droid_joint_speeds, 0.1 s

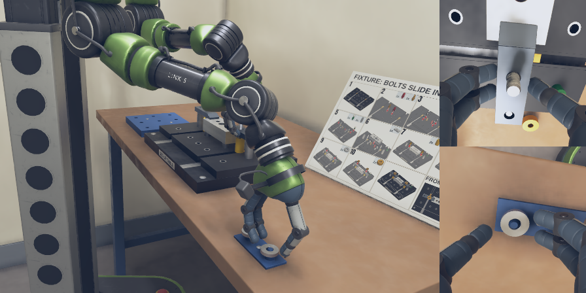R joints 30 -10 90 -19 -44 -150, 387 -427 41, 0 0 -100, -64 77 0, 42, tips 0 -30 145, 12 29 147, -12 30 146. L joints -50 -5 98 -39 -82 -103, 374 -20 117, 1 -1 -100, 91 42 0, 28, tips 0 23 145, 12 -22 147, -12 -22 147. Torso joints 795. Base. Camera 250 -1009 413, 6 94 -33, 100 -5 5

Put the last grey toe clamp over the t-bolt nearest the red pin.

[0.01, 0.04, -0.15, -0.03, 0.10, 0.04, 0.76, 0.000, 0.091, -0.021, 0.000, -0.066, -0.012, 0.000, -0.073, -0.012, -0.02, 0.02, 0.01, 0.00, -0.03, 0.00, 0.75, 0.000, 0.016, 0.003, 0.000, -0.014, 0.003, 0.000, -0.015, 0.003, 0.000, 0.000, 0.000, 0.00]
